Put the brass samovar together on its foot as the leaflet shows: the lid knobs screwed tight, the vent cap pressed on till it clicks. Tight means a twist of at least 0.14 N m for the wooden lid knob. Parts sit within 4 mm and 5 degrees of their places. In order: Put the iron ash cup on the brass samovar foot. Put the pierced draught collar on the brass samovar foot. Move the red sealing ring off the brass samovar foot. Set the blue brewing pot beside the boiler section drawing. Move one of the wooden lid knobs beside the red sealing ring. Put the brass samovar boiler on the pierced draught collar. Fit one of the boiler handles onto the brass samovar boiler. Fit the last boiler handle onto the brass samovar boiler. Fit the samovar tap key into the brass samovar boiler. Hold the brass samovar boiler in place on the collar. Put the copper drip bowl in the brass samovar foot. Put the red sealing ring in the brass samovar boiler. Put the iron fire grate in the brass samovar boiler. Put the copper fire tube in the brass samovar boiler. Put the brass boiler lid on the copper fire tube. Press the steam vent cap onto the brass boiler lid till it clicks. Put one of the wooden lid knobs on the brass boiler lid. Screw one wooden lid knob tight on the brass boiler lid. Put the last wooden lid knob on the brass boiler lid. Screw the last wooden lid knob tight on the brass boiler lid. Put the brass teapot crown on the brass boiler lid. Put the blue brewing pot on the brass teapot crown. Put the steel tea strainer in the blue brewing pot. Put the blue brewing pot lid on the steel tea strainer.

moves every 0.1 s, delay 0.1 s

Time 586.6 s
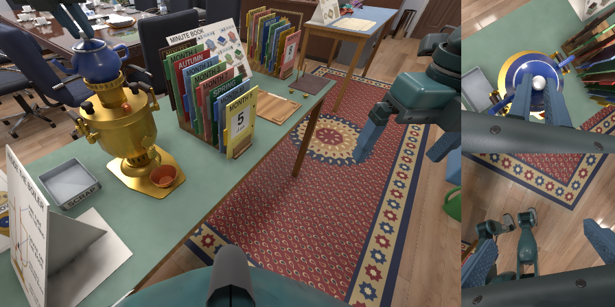C546 R565563307500600500600500502110e627528269 L423534366495587548599499512016e390516282 E500545

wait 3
L500500500
hold
hold
L500494500
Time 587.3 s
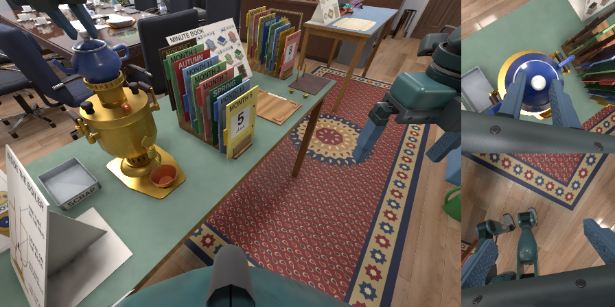C546 R565563307500600500600500502110e627528269 L423534366495587548599499512030e389516282 E500545

L501487499500499500500
L507480495501496500500
L513478490502493500503
L520484484504489501500
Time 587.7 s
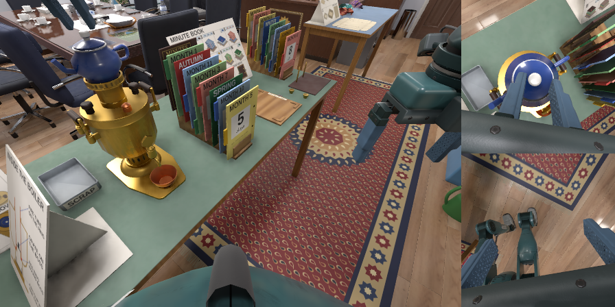C546 R566563307500600500600500502110e627528269 L426527364492587549599499517031e392513282 E500545

L526496480506485502505
L527509479506484502500
L525519480506484502500
L519532484505485502500e505501505
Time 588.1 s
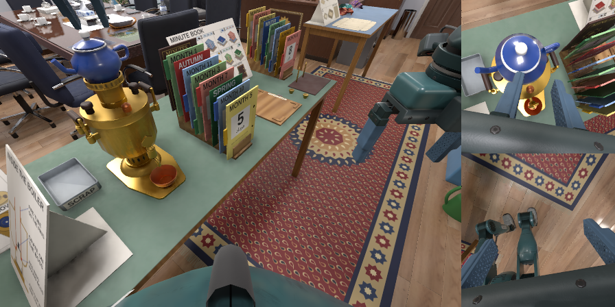C546 R565563307500600500600500502110e626528269 L436528356480582553593500536036e393510283 E500545

L514543488504488502504e503506506
L510549491503489502500
L510550491502490502500
L510550491503490502500
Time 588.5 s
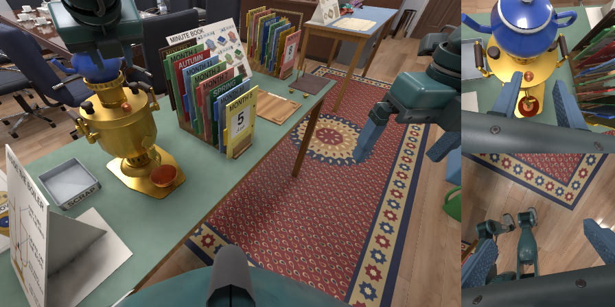C546 R566563307500600500600500502110e627528269 L442549351465578552584501554040e396514287 E500545

L509550491503490502503
L509549491503490502500
L510549491503490502500
L510549491503490502500
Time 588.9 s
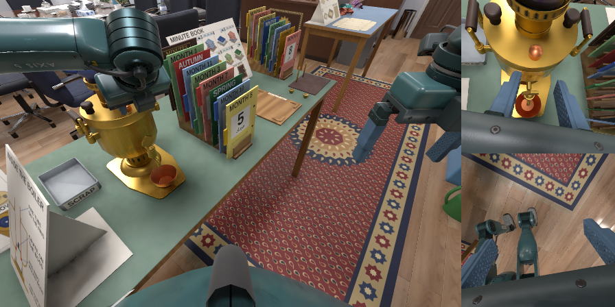C546 R566563307500600500600500502110e627528269 L446568348456574551576501565043e400520292 E500545

L509549492503490502503e520519517
L508545492503491502500e523511515
L508539492502492501500e523509513
L506528494501494501500
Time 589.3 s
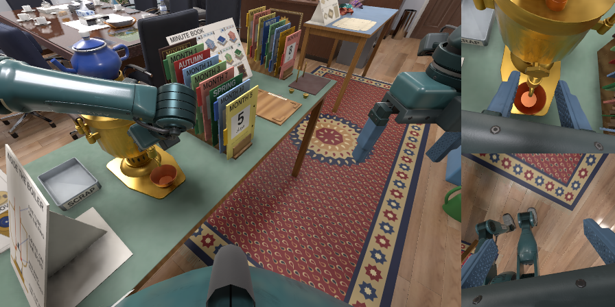C546 R565563307500600500600500502110e627528269 L450588344447570547566500575046e409527300 E500545

L503518497501496500500
L501509498
hold
hold
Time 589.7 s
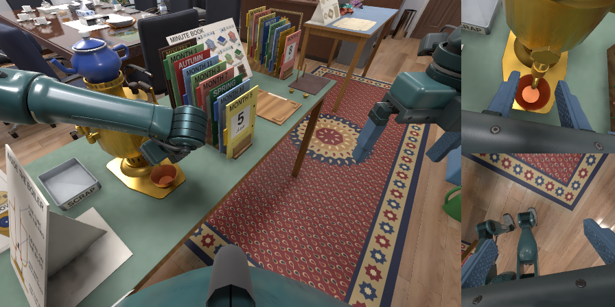C546 R565563307500600500600500502110e627528269 L451594343444570545562499578046e413530303 E500545

hold
L498503504
L495507508
L492512511500500501500
L491513512
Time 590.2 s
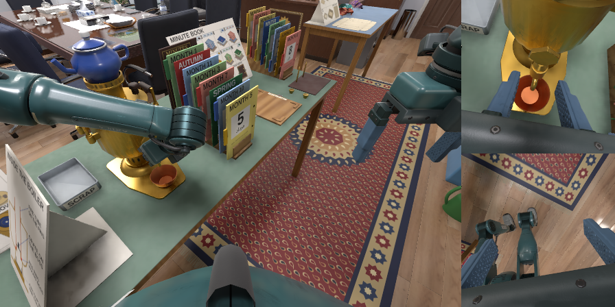C546 R565563307500600500600500502110e627528269 L450596344444570545562499578046e413531303 E500545

L491513512
L492511510
L495508508
L498505506
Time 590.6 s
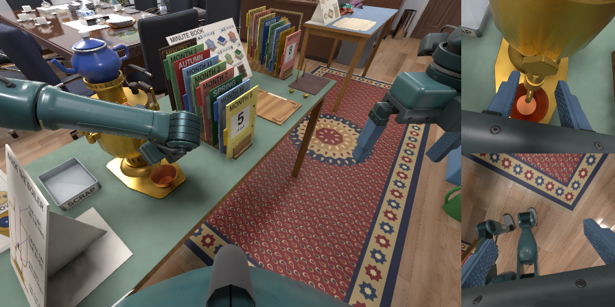C546 R566563307500600500600500502110e627528269 L446601349444569545562500578046e412534303 E500545

L501502504
hold
hold
L501500500
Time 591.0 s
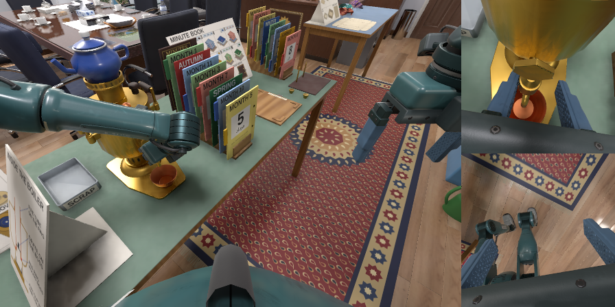C546 R566563307500600500600500502110e627528269 L446603351444569545562500578046e413535303 E500545

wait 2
L500499498
L500498496
L503492492
L508487488
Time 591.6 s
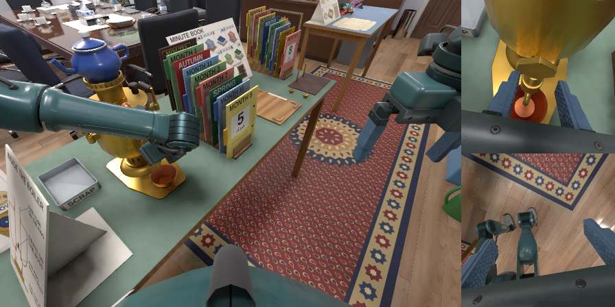C546 R565563307500600500600500502110e627528269 L446602350444569545562500578046e412534303 E500545

L513482486
L516479485
L520473484e516473502
L523469482e522459500
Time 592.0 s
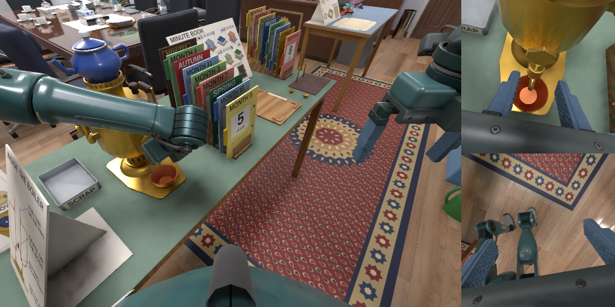C546 R566563307500600500600500502110e627528269 L452594344444569545563500578046e414531303 E500545

L526465482e526455497
L528463481e530455493
L527464483e528459491
L524469484e524466490
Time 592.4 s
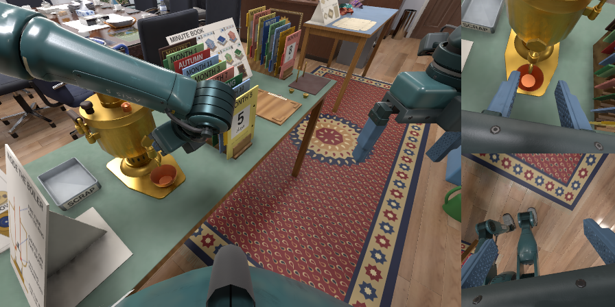C546 R565563307500600500600500502110e627528269 L463578336444569545563500578046e425513302 E500545

L517478489e518476491
L510486493e511484493
L505493497e505492496
Le502497499
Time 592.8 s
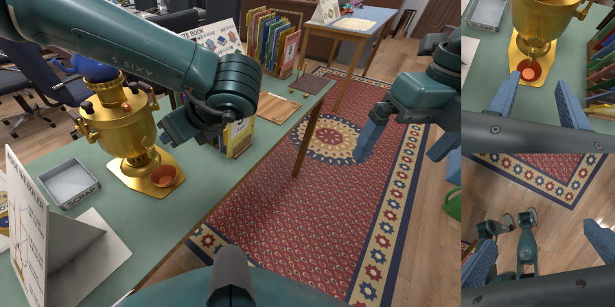C546 R565563307500600500600500502110e627528269 L470570332444569545563500578046e433502298 E500545

hold
hold
hold
hold
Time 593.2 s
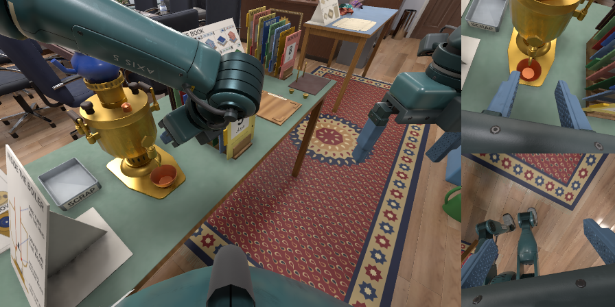C546 R565563307500600500600500502110e627528269 L470570332444569545562500578046e434501298 E500545

hold
hold
hold
hold
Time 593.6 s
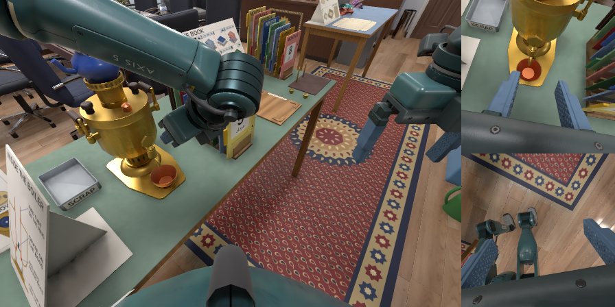C546 R565563307500600500600500502110e627528269 L470570332444569545562500578046e434501298 E500545

hold
